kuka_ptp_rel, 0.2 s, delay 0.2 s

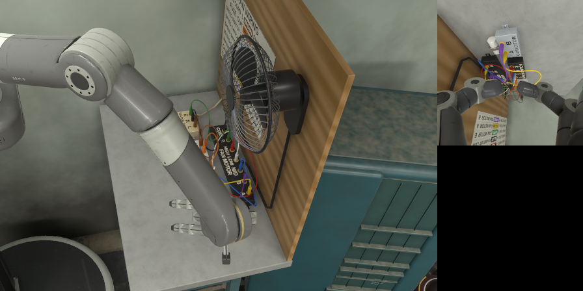R joints 45 65 -1 77 22 71 107, 574 -309 162, 26 55 -80, -93 37 -4, 20, tips 0 -23 157, 30 119 162, 0 20 160, -30 125 157. Torso joints 957. Base. Camera 223 -959 1211, 30 62 -73, 93 -37 7

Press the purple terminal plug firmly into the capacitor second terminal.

PTP_REL {A1 -1.15, A2 2.28, A3 0.01, A4 -1.98, A5 0.74, A6 -0.87, A7 1.09}
GRIP(19.4)
